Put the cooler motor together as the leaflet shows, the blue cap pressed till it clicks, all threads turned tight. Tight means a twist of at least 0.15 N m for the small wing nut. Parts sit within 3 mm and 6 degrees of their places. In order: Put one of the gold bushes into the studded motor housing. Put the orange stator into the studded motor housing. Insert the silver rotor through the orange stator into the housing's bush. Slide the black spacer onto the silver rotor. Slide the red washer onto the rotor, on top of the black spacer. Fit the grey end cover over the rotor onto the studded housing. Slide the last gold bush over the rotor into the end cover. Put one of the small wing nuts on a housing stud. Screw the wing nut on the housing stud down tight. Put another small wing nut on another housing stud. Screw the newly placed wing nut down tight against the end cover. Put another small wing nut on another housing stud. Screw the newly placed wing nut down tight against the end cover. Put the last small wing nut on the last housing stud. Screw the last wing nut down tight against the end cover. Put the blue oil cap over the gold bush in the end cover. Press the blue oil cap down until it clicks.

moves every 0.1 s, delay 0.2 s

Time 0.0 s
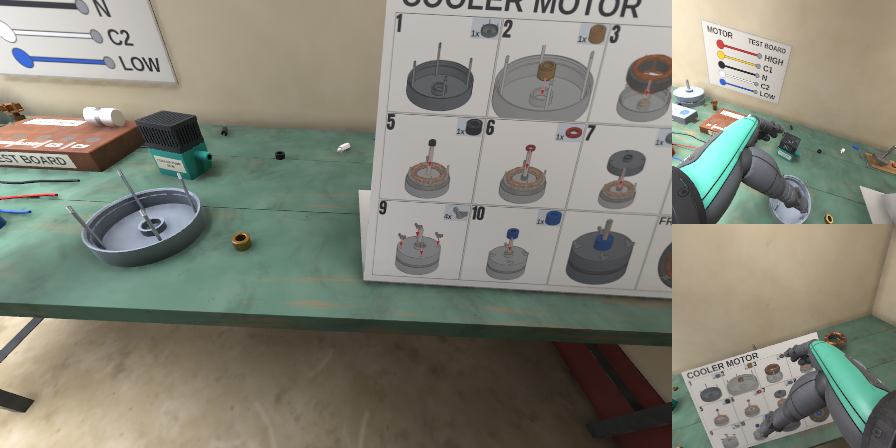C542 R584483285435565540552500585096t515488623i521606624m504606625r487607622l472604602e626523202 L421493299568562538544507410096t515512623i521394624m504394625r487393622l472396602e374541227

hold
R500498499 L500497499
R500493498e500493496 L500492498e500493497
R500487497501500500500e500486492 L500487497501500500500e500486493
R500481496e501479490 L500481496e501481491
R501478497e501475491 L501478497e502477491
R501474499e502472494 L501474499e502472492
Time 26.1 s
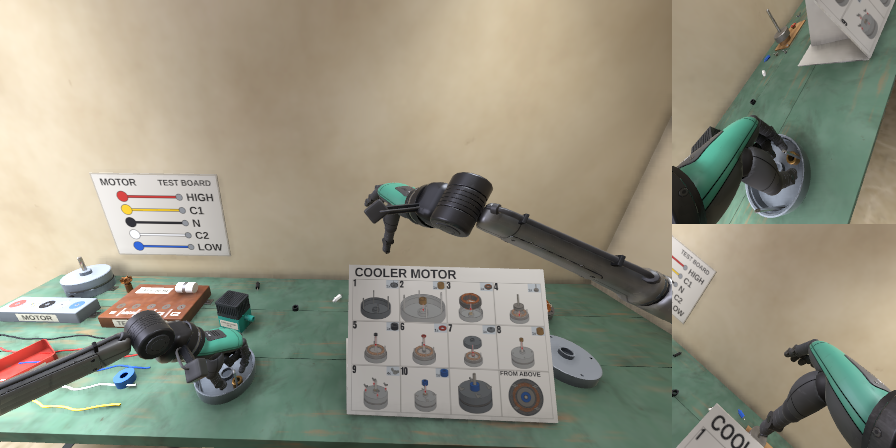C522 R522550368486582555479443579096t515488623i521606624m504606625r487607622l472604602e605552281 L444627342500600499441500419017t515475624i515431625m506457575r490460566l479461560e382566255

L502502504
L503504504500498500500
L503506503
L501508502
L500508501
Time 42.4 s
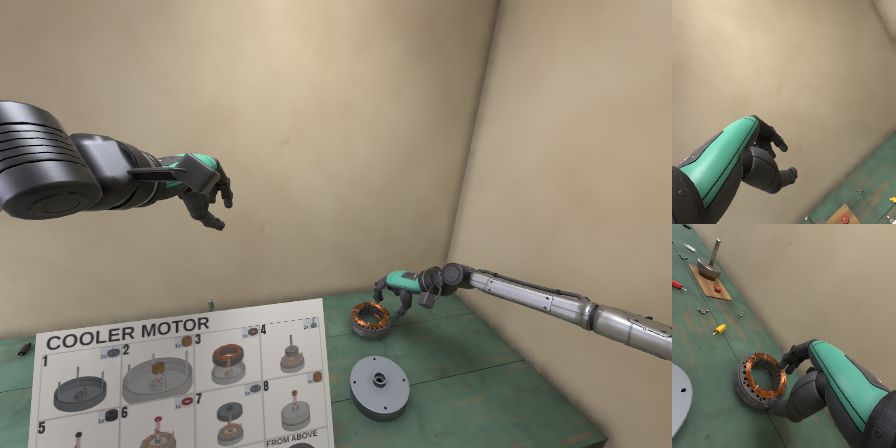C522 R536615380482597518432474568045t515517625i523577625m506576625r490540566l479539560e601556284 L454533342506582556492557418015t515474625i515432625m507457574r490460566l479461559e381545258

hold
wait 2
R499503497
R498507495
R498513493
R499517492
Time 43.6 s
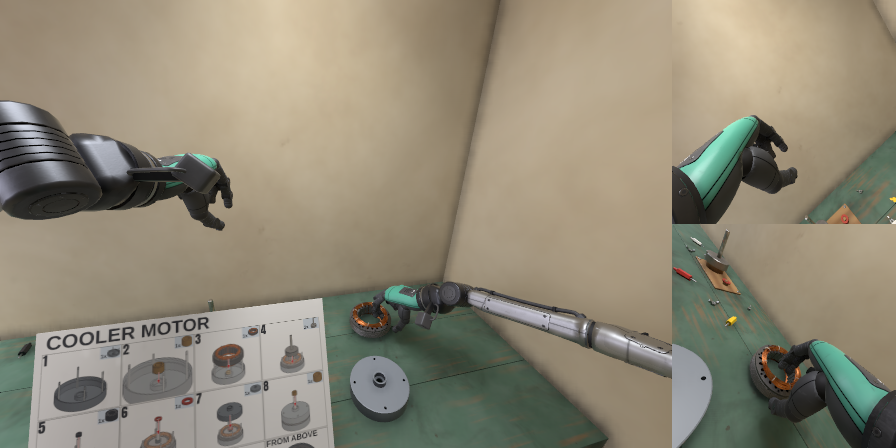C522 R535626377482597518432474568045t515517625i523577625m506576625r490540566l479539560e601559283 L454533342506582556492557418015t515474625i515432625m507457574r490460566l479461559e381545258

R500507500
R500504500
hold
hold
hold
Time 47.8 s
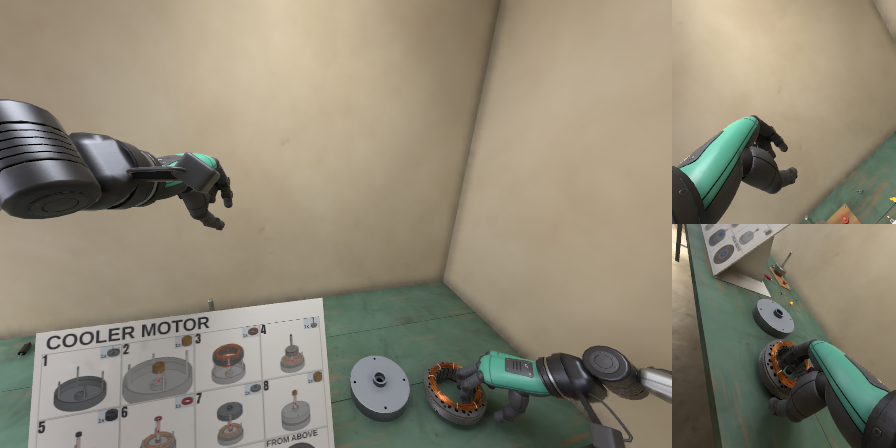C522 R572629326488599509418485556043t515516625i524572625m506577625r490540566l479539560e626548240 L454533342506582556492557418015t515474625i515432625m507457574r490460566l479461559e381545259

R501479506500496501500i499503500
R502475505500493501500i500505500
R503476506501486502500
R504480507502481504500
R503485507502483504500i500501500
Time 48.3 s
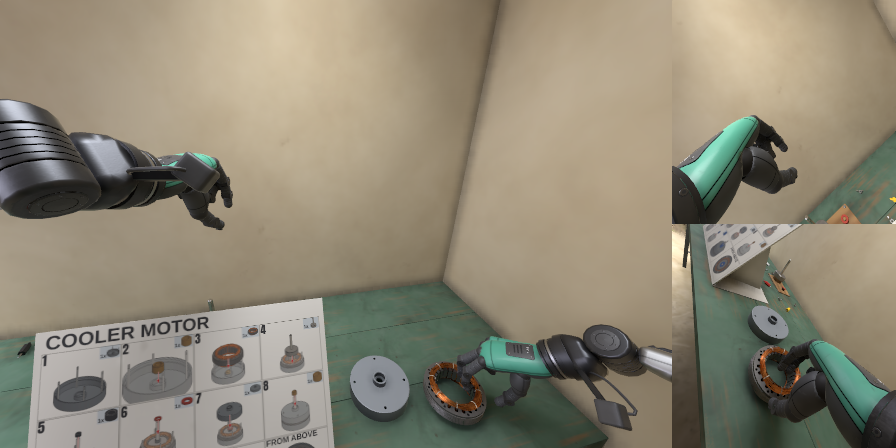C522 R573621328487599508415485551044t515516625i523574625m506577625r490540566l479539560e626547241 L454533342506582556492557418015t515474625i515432625m507457574r490460566l479461559e381545258

R503492505501489503500
R501496502
R500499500500498500500
hold
R500500500500500500500
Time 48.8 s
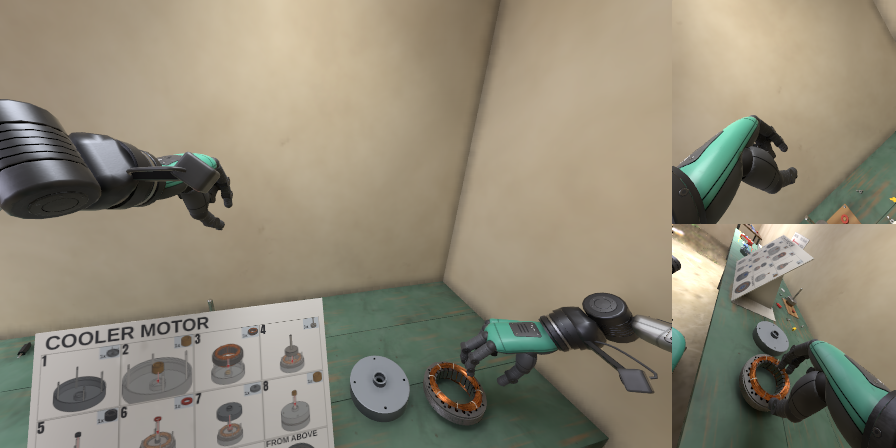C522 R574615331480598506407479529045t515516625i524576625m506577625r490540566l479539560e625550246 L454533342506582556492557418015t515474625i515432625m507457574r490460566l479461559e381545258

hold
Lt500505501i500494502m499500506
Lt500517502i502482502m499496523
Lt500528500i504472500m498474543
Lt500531497i505474498m499443543
Lt500522496i506484497m499444525
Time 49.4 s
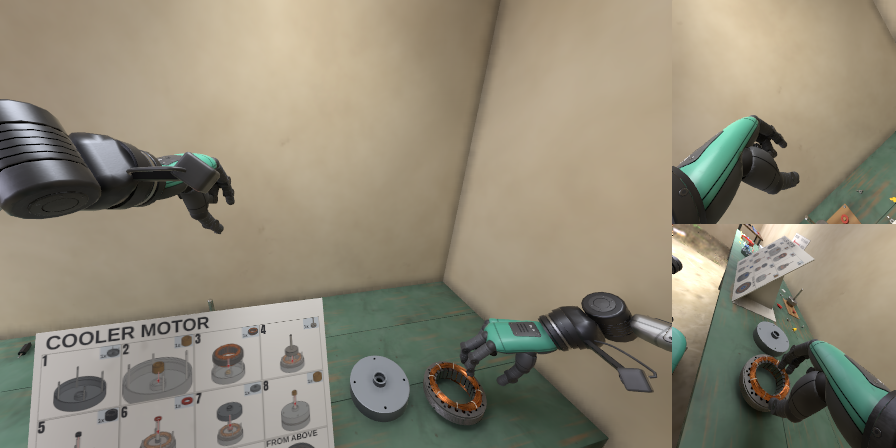C522 R574615331480598506406479529045t515516625i524576625m506577625r490540566l479539560e625550246 L454533342506582556492557418033t515485626i516419628m506456590r490460566l479461559e381545258

Li505491498m502468506
Lt500504499m502486499
hold
hold
Lm500499500
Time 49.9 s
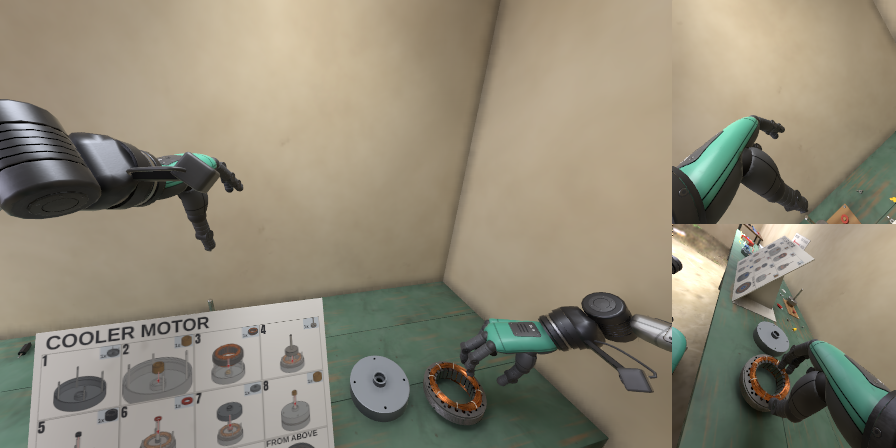C522 R574615331480598506406479529045t515516625i524576625m506577625r490540566l479539560e625550246 L454533342506582556492557418096t515512623i524394624m506396625r490460566l479461559e381545258

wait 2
R500500502500496500500 L506502497500501500500t500491501i500503501m500504500
R500500504500491500500 L514506494499503500500t500486501i500509501m500510500
R500501508500483499500 L527511489498505501500t500484501i500511501m500513500
R500502511500477499500 L538515485498507502500t500486500i500511499m500513500
R501503513500473498500 L544517483497508502500t500486500i500510499m500513500
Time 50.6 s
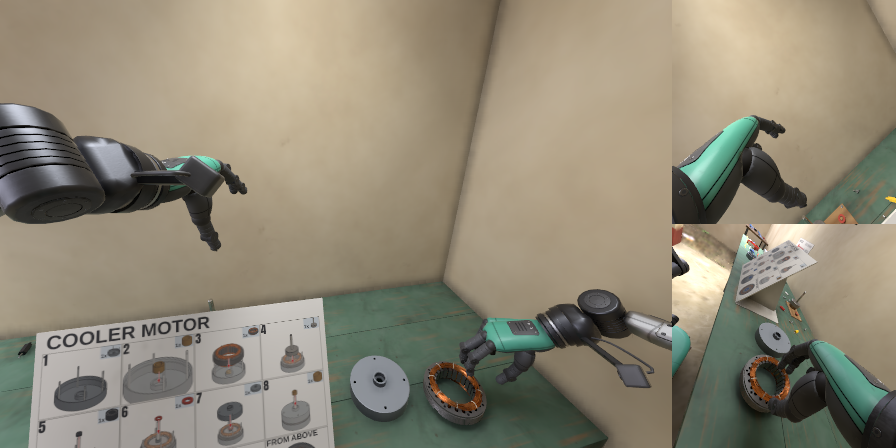C522 R574615332480598505405479523045t515516625i524576625m506577625r490540566l479539560e624551249 L456534341507583556491556418091t515504624i524399626m506398625r490460566l479461559e381545260

R501503513500471498500 L546518481497509501500t500488500i500511500m500512500
R500503513501471498500 L546519480497509501500t500494500i500513500m500512500e518501521
R499502512501473498500 L546519480497509501500t500497500i500506500m500505500
R499501509500480499500 L546520482497509501500i500505500m500504500
R500501505500488499500 L545523485497509501500t500496500i500501500
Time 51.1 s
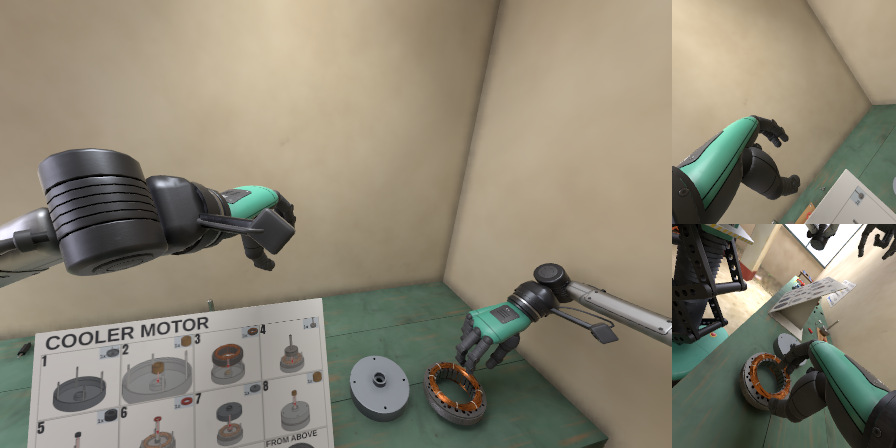C522 R574617338482598496405481475045t515516625i524576625m506577625r490540566l479539560e613559269 L479544331512586550477552418051t515485624i524418625m506419625r490460566l479461559e389547270

R501501502500494499500 L542528492497509501500t500500501i500502500
L540533497497509501500t500496500i500503500m500502500e523512516
L539536501497509501500t500501500i500501500m500501500e522513514
L538538503497509501500e522516512
L537539504497509501500e523517510
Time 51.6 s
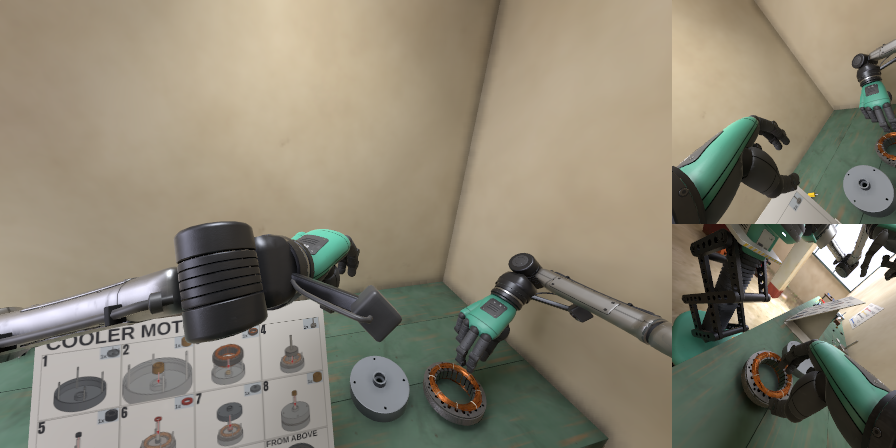C522 R575617340484598492413482455045t515516625i524576625m506577625r490540566l479539560e606561278 L503558325517589543462546420045t515482625i524423625m506423625r490460566l479461559e403552281

L537539504498509501500
L537539505498509501500
L537540505497509501500
L537540505497509501500
L537539504497509501500e527513505
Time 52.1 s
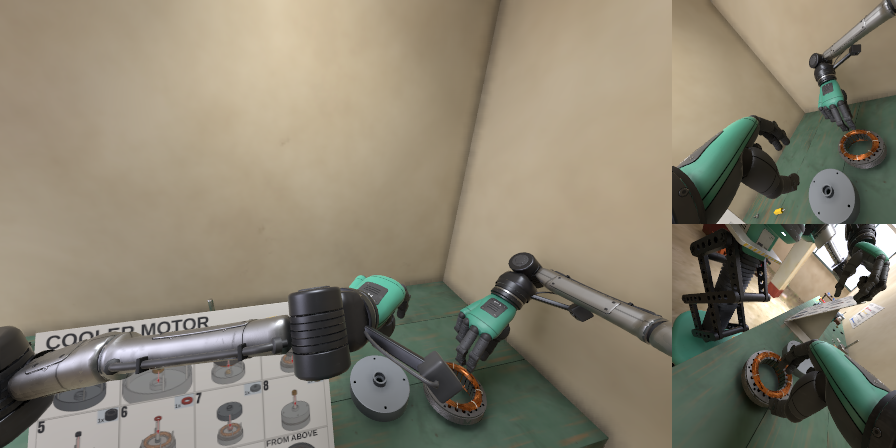C522 R575617340484598492412482455045t515516625i524576625m506577625r490540566l479539560e606561278 L524579327521591535448541425045t515483624i524423625m506424625r490460566l479461559e416561287

L536540503498509501500e526512503
L534541501498509501500e526514501
L531541499497508501500e525515500
R499500500 L528538497498508500500e523513499
L520528498498506500500e517510498
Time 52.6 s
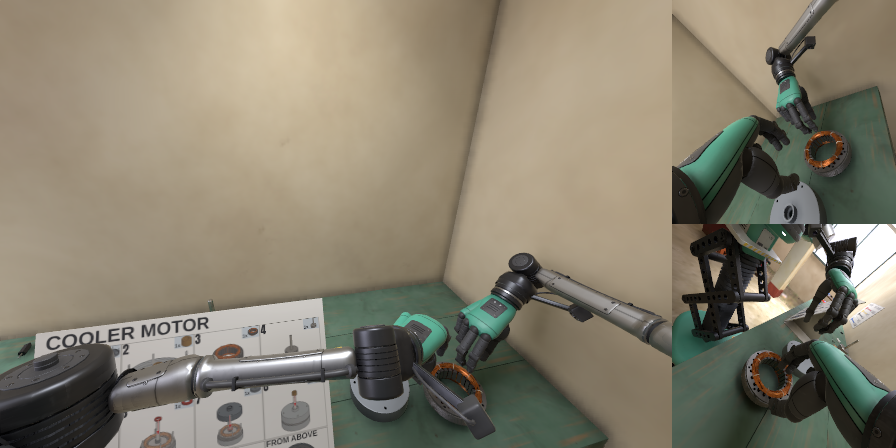C522 R575617340484598492412482455045t515516625i524576625m506577625r490540566l479539560e606561278 L544602328523594526434535433045t515483624i524423625m506424625r490460566l479461559e431569289

L512517499499504500500e511506498
L505508499
L501502500
hold
hold
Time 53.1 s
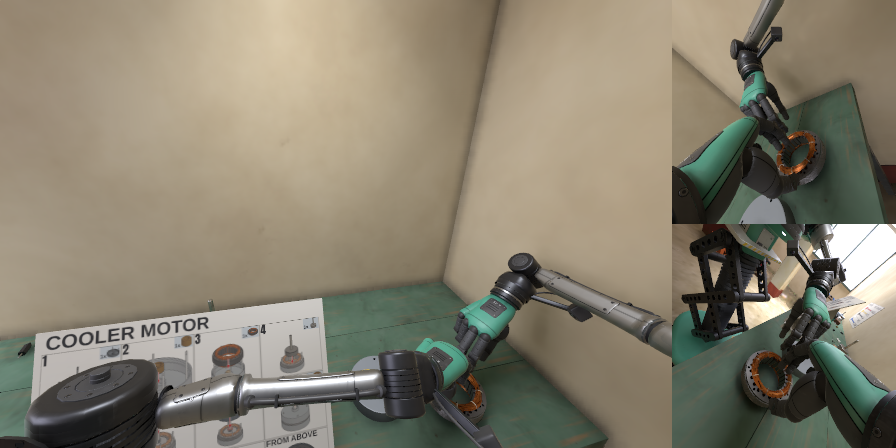C522 R574617341484598492412482455045t515516625i524576625m506577625r490540566l479539560e606561278 L554615326525595521428532439045t515483624i524423625m506424625r490460566l479461559e440573288

hold
L500499500
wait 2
L499499500
hold
L500499500
hold
R501501500 L500501500
R501505500 L501505501
R500510500 L501510503
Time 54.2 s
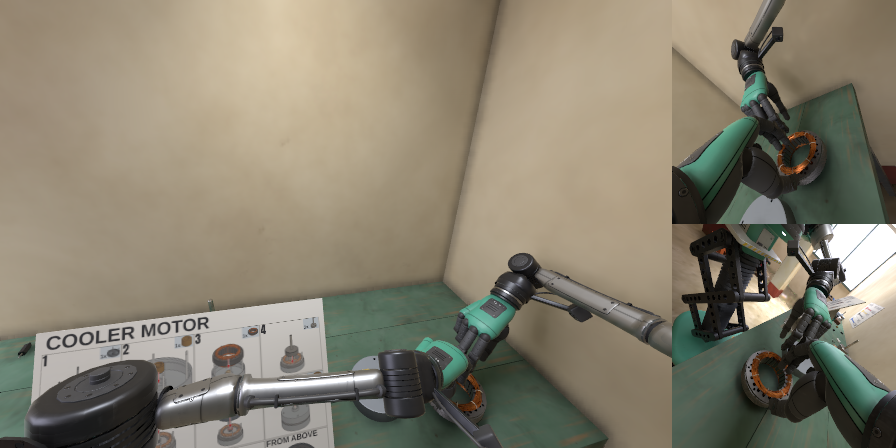C522 R574617341484598492412482455045t515516625i524576625m506577625r490540566l479539560e606561278 L554615327525595521428533439045t515483624i524423625m506424625r490460566l479461559e440573288

R500516500500499499500 L502515504
R501519500 L502519503
R501519500e495504504 L501520501
R500518500e496503503 L500519500m500499500
R500516500 L500517500
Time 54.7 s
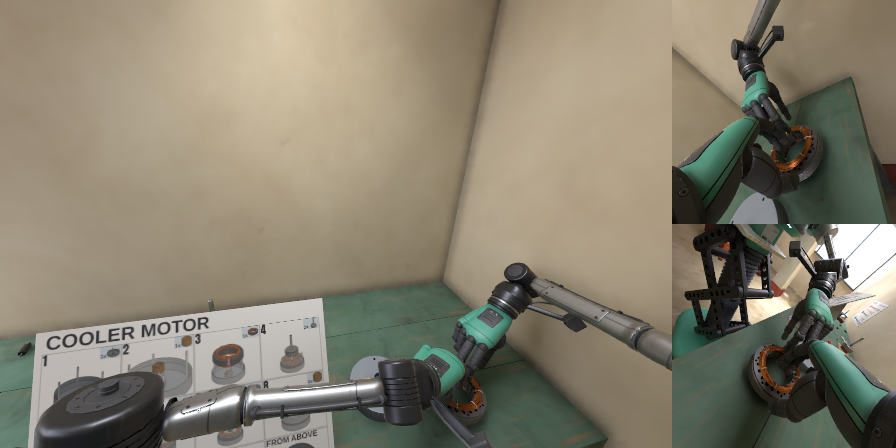C522 R575625341485599492413483454045t515516625i524576625m506576625r490540566l479539560e604563279 L554622328525595521428532439045t515483624i524423625m506424625r490460566l479461559e441576287

R500513500 L500514500
R499508500 L500509500m501499500
R499505500m501501501 L500505500
hold
Lm500498501
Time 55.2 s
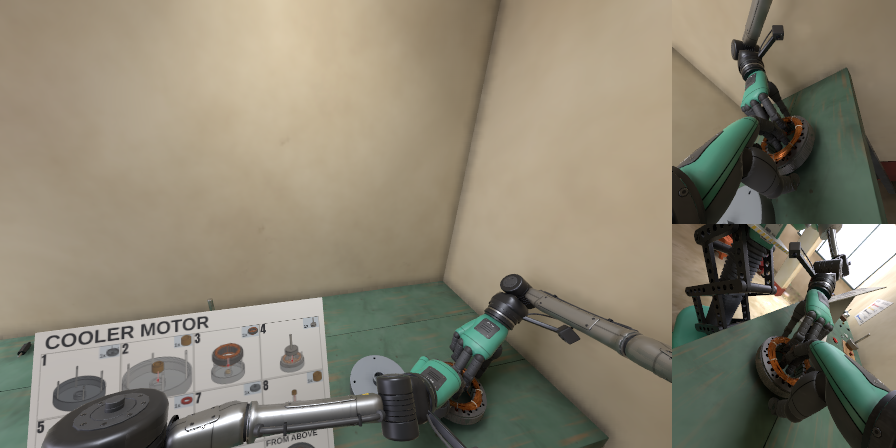C522 R575631340485598492413483454045t515516625i524576625m506576625r490540566l479539560e602565280 L554629328525595521428533439045t515483624i524423625m506424625r490460566l479461559e442580285

Rm500501500
hold
Rt500506500i500495500m499493499 Lt500494500i500505500m500506500
Rt500512500i500489500m500487499 Lt500489500i500511500m500512499
Rt500513500i500488500m500487500 Lt500488500i500511500m500513499
Rt500512500i500488500m500488500 Lt500489500i500512500m500513500
Rt501502499i500499499m500500499r500500499 Li500501500m499500500
R501500500t502512496i499495498m499496497r500500498l500500498 Lt501490497i499505498m499504497r500500499l500500499
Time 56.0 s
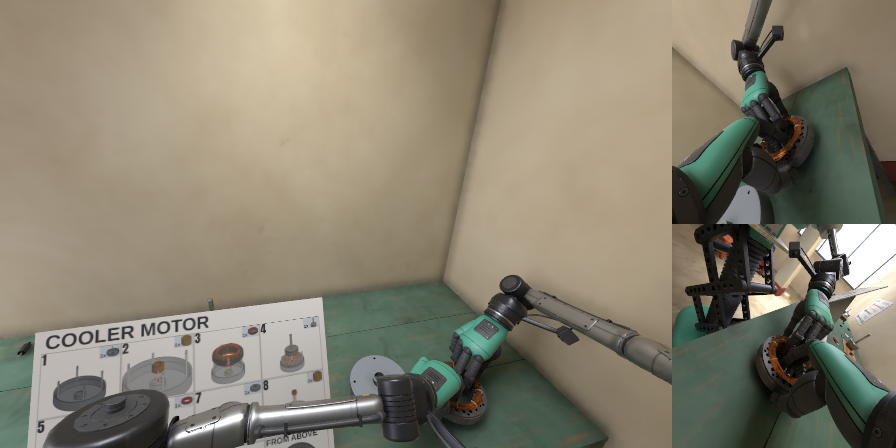C522 R575632340485599492413483454025t515527625i524567625m507566625r490540566l479539560e602565281 L555629328525595521428533439026t515474625i524432625m507433625r490460566l479461559e442580285

Rt503524491i498490496m499490494r500500497 Lt502479492i498510496m499510494r500500497l500500497
Rt503528489i498486495m499487494r500500497l501500497 Lt503472488i498516495m499515493
Rt503526490r500500497 Lr500500497l501500497
Rt503527489i498484495m499484494r500500497l501501497 Lt503472489i498517495m500516494r500500497
Rr500500497 Ll501499498
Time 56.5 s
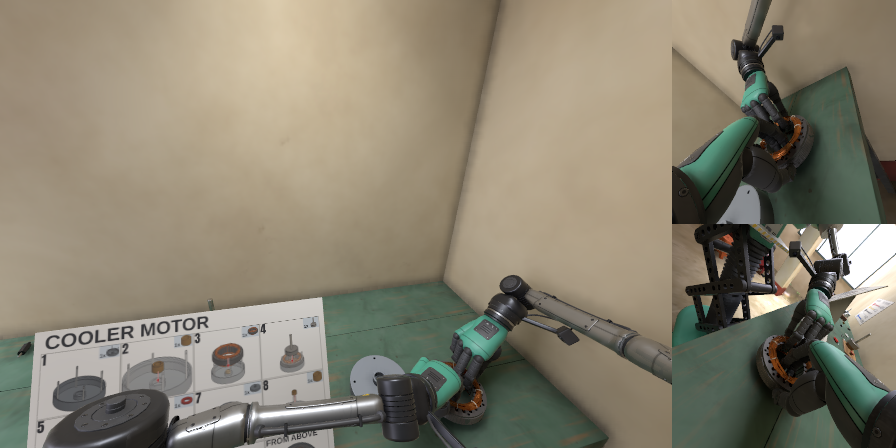C522 R575632340485599492413483454020t515531624i523566625m506565625r490540564l479539558e602565280 L555630328525595521428532439022t515470624i523434625m506435625r490460563l479461557e442580284

Rr500500497l500500498 Lr500500497l500500498
Rr500500497l500500498
L500500499r500499497l500500498
Rr499501498l500501498
R500498500 L500499499
